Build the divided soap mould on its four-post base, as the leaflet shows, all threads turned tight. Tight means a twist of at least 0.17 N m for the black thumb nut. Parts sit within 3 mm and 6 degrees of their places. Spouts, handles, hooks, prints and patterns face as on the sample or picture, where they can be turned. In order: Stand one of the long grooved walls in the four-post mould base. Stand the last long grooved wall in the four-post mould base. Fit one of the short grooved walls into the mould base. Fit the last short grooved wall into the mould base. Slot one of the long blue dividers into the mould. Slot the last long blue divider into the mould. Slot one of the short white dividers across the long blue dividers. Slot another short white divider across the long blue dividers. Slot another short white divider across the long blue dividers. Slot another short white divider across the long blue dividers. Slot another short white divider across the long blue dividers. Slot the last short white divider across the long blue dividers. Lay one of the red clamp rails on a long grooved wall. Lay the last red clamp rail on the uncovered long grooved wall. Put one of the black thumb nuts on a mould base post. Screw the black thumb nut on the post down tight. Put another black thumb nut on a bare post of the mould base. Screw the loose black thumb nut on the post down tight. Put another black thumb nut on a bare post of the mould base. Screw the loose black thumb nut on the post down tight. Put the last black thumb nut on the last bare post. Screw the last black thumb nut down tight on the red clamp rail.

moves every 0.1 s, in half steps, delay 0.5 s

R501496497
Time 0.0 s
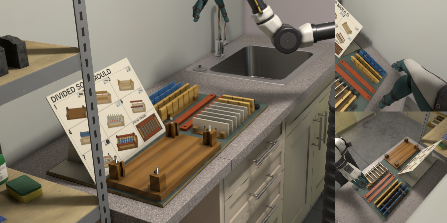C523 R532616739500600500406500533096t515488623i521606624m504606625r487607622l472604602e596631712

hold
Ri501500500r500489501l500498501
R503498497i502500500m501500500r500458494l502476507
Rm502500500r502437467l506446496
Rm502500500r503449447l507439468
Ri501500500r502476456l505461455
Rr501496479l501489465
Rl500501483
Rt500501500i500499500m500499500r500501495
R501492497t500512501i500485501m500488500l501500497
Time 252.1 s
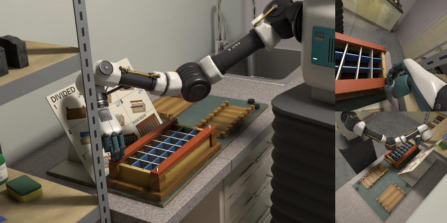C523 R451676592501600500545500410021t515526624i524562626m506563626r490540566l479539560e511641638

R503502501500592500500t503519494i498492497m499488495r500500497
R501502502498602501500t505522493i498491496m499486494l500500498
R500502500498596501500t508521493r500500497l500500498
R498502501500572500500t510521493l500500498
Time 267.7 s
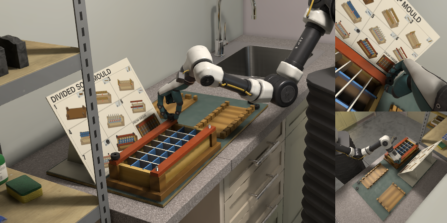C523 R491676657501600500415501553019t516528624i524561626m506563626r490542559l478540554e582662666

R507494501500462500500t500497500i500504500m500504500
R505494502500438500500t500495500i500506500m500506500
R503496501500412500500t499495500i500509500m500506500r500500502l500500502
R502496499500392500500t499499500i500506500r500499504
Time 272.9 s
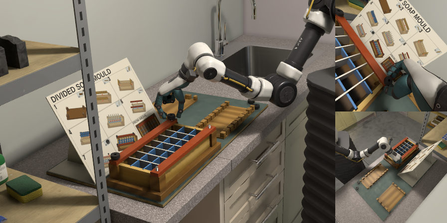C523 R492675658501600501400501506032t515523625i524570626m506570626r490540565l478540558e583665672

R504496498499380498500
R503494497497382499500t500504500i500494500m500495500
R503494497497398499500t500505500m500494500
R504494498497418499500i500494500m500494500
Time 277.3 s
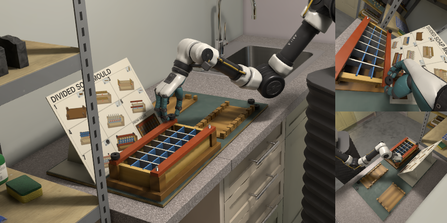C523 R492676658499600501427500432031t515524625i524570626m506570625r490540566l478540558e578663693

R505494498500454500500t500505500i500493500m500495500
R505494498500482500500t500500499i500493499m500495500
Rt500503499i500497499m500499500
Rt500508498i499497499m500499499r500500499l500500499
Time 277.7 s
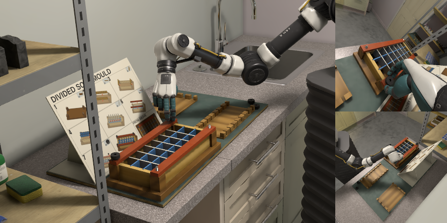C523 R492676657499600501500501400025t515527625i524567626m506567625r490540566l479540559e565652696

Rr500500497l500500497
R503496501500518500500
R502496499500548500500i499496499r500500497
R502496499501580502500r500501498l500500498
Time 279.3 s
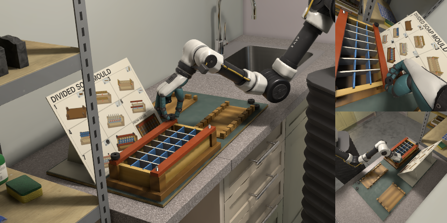C523 R492676657500600499406500466020t516529625i524563626m506564625r490542561l479540555e581665686

R503496503503600501500
R503496503503574501500t499504499i500498499m500499499
R503496503500532500500t500501500i500500499m500501500
R503496503500488500500t500499500i500503500m500502500
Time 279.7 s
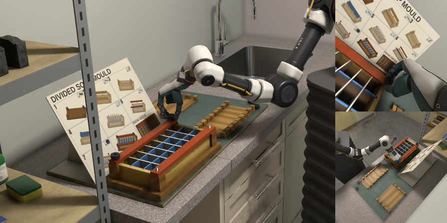C523 R492676657500600499411501545020t516529625i524563626m506564625r490542561l479540555e583663667

R503496503500454500500t501497500i500505501m500504501
R503496501500428500500t500495499i500509500m500507500r500500501l500500501
R502498499500404500500t498496499i500506500m500505500r500500502l500500502
R502498499500388500500t498499499i500503499r500498503l500499502
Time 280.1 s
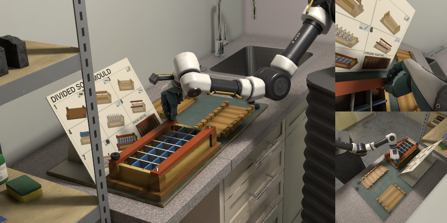C523 R492676657500600501462499593020t516527625i524562626m506563625r490542561l479540555e575653658

R502496499500382500500r500499503l501499502
R502496499500382500500t499502500i500499500r500499503l500500502
R501496497498382501500
R503496497498386501500t500501500l500500501
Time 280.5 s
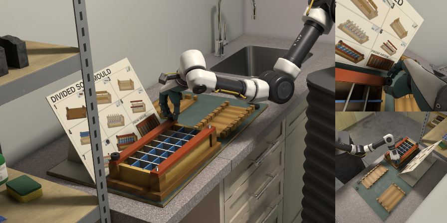C523 R492676658500600500432500574031t517523625i524569626m506569625r490541561l478540556e578657660

R503494497498386501500
R503494497498386501500
R504494498497384499500
R504496498499384498500
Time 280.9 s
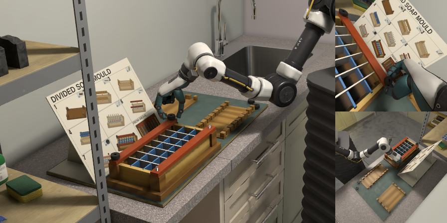C523 R492676658501600501401501512032t515523624i524570625m506570625r490540565l479539558e583665673

R504496498499384498500
R503494497497386499500t500504500i500494500m500495500
R504492498497400499500
R504494498497424499500t500504500i500493500m500495500
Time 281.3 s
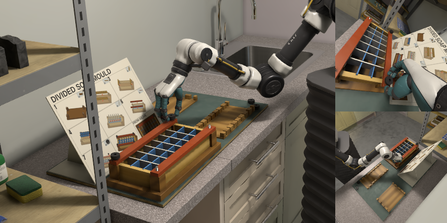C523 R491676657500600501429501429031t515524624i524570626m506570625r490540566l479539559e577663693

R504494498500458500500t500504500i500493499m500495500
R504494500t500504500i500493499m500495500
Rt500502499i499497499m500499499
R504496500500500500500t500504499i499497499m500499499r500501498l500501499
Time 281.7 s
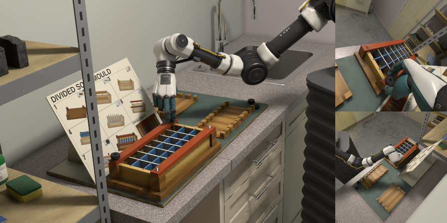C523 R492676657500600501501501400026t515526624i524567626m506568625r490540566l479539559e564651696

Ri499498499r500500497l501501498
Rm500498499l501500497
R503496501500520500500r500500497l500500498
R503496501501552502500i499497499l500500498
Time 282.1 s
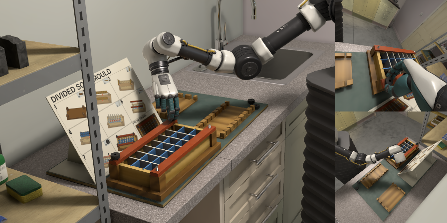C523 R492676657500600500527500404020t515528625i525562626m506564626r490540566l479539559e558644691

R503496501501584502500
R503496501500604500500
R502498499500614500500
R502498499500620500500m500497499r499501499
R502496499501618502500t501502499i499496499
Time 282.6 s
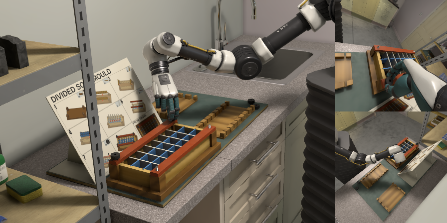C523 R492676657500600500523500403020t515528624i524563626m506564625r491540563l479539556e559645691

R502496499501616502500
R501496502501614502500
R501496502501614502500
R503496503503616501500
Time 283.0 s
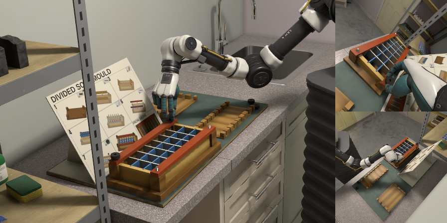C523 R492676657500600501468501405020t515529624i524563626m506565625r491540561l479540555e570657698

R503496503503616501500
R503496503502618499500
R503496503502618499500
R503496503503612501500
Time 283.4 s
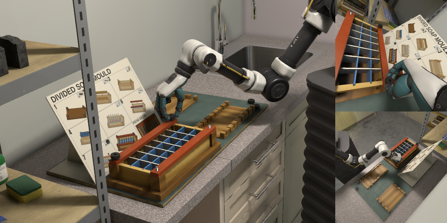C523 R491676657500600500405500468020t515528624i524563626m507564625r490541561l479540555e581665685

R505496502503598501500
R504496500501570502500t500503500i500499500m500499500
R504496500500526500500t500501500i500501500m500501500
R504496500500484500500t500498500i500503500m500502500
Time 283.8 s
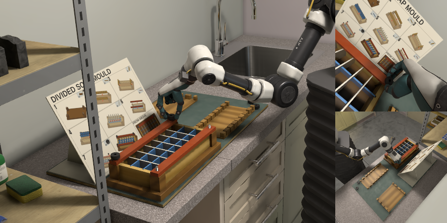C523 R492676657500600499411501547020t516528624i524563626m507564625r490541561l479540555e582662666

R503496501500452500500t500496500i500505500m500505500
R503496501500428500500
R502496499500404500500
R502496499500388500500t500501500i500504500m500502500r500500501l500500501
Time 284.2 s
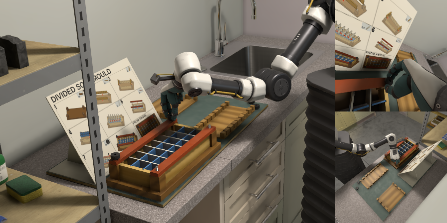C523 R492676657500600500456500590020t516527624i524562626m507563625r490541561l479540555e575653658

R502496499501382502500t499501500i500503500r500499503l500500502
R502496499501382502500i500502500
R501496497500382500500r500499503l500500502
R501496497498386501500r500500502l500500502
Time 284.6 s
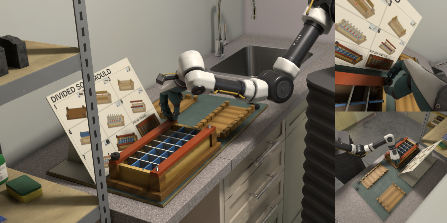C523 R492676658500600500438500578028t516524624i524567626m507568625r490541560l479540555e578657661

R503496497497388499500r500500502
R503496497499386498500r500500502l501500501
R504494498499382498500
R504494498497382499500
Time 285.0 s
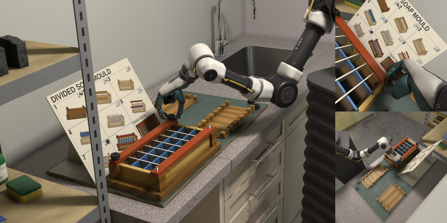C523 R492676658500600501402500520030t516524624i524570626m507569625r490541562l478540557e583665674

R504494498497380499500
R504496498497388499500t500505500i500494500m500495500
R504494498499404498500
R504494498500426500500t500505500i500493500m500495500
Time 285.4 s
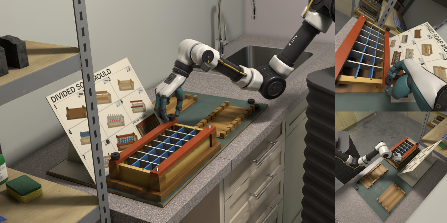C523 R492676657500600501423501436031t515524624i524570626m507570625r490540565l478539559e577663693

R504494498500460500500t500504500i500493500m500495500
Rt500501500i500498499m500499500
Rt500504499i499497499m500499499r500500498l500500499
R504496500500500500500r500500497l500500498
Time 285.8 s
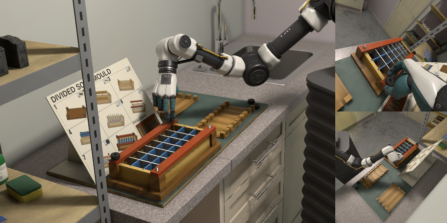C523 R492676657500600501493501400029t515525624i524569626m507569625r490540566l479539559e564651696

R504496500500502500500t500506498i499495499m500497499l500500497
R502496499500524500500t500505499r500500497
R502496499500554500500r500501498
R503496501501586502500r500501498l500501499
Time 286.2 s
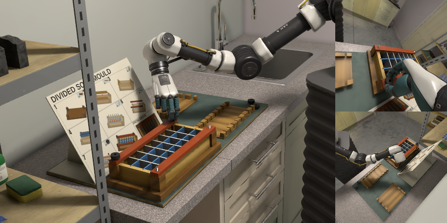C523 R492676657500600500527500404021t515528625i524563626m507564626r490540566l479539559e558644691

R503496501501606502500
R502496499501616502500
R502496499498618501500
R500496500498618501500
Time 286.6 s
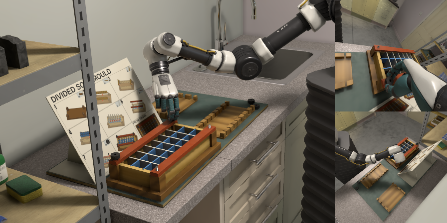C523 R492676657500600500522500402020t515529624i524563626m507564625r490540563l479540556e559645692

R501496502501616502500
R503496501503614501500
R503496501503612501500
R501496502503614501500
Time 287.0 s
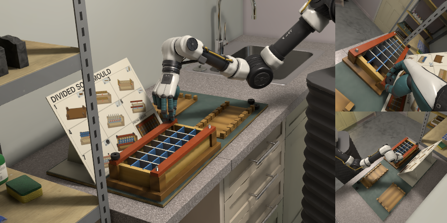C523 R492676657500600501465501406020t514529624i524564626m507565626r490541561l478540555e571657698

R502496504502618499500
R503496503503618501500
R503496503503618501500
R503496503503610501500
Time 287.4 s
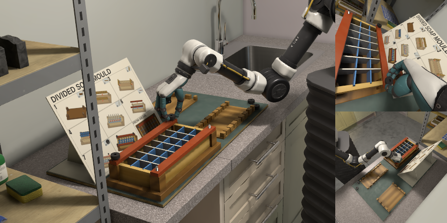C523 R492676657500600500405500470020t515529625i524564626m507564625r490541561l478540555e581666684

R503496503501600502500t501506499
R505496502501566502500t501503500i500498500m500499500
R505496502500522500500t500501500i500501500m500501500
R503496501500480500500t500498500i500503500m500503500
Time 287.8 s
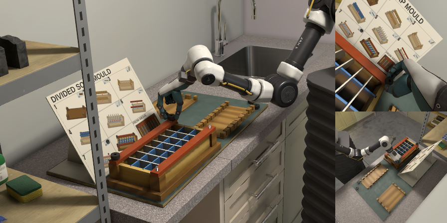C523 R492676657501600499413501549020t515528625i524563626m507564625r490541561l478540555e582662666

R503496501500450500500t500496500i500505500m500505500
R503498501500422500500t499495499i500507499m500506500r500500501l500500501
R502498499500400500500t499497499m500504500r500500502l500500502
R501498497500386500500t500500499i499502499
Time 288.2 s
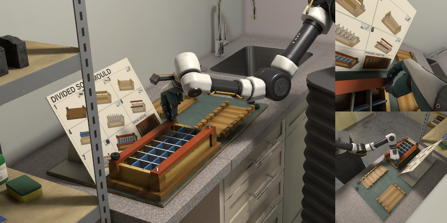C523 R492676657500600500461500592020t515528625i524563626m507563625r490541561l478540555e575653658

R501494497500382500500t500501500r500500502l500500502
R502494499501382502500r500500502
R502496499499384503500r500500502
R503496497498386501500r500500502l501499501
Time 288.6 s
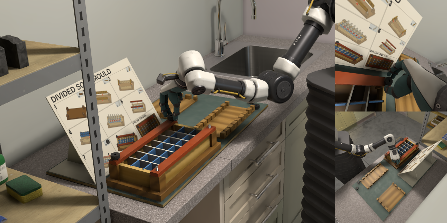C523 R492676658500600500437500578029t515524625i524568626m507568625r490541561l478540556e579657661

R503496497499386498500
R503494497499384498500
R504496498499386498500l500499501
R504494498497384499500
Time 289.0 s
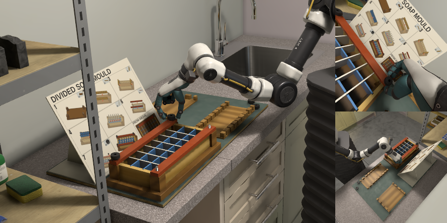C523 R491676658500600501400500508031t515523624i523570625m507570625r490541564l478540558e583665674

R504496498497380499500
R504494498497388499500t500505500i500497500m500495500
R504494498499404498500
R504494498499430498500t500505500i500497500m500495500
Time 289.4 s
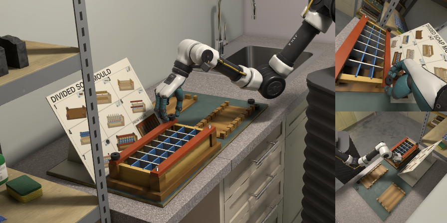C523 R491676657500600502425501434031t515524624i523570625m507570625r490541566l479540559e576662693

R504494498500464500500t500505500i500497500m500495500
R504494498500488500500t499500500i500497501m500495500
Ri500497501m499500500
R504496500i500496500m500501499
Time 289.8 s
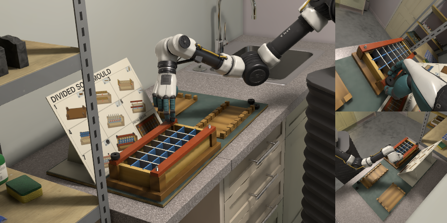C523 R492676657500600501496501400030t515524624i523569625m507569625r490541566l478539560e564651696

R504496500500502500500i500494499
R502498499501526502500t500504499i500498499m500498499
R502498499501558502500t500507498i500497499m500496499r500500498l501501498
R503498501501590502500r500500497
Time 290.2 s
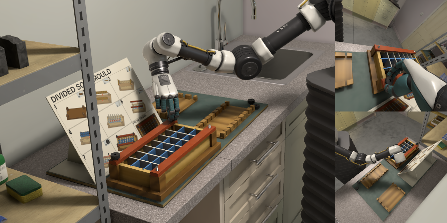C523 R492676657500600500527500404022t516528625i523566625m507564626r490541566l478539560e558644690

R503496501498608501500t501506499l501500497
R502496499498616501500r500500497l500500498
R502496499500618500500t501504499l500500498
R502496499500618500500i499496499r500501498
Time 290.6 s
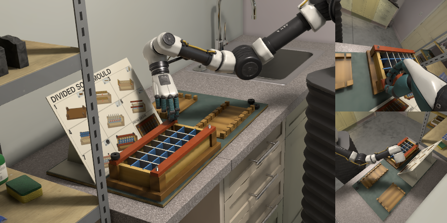C523 R492676657500600501522501402022t515527625i524563626m506564625r490541566l478539560e559645691

R502496499501616502500
R503496501501614502500
R503496501503612501500
R503496503502614499500
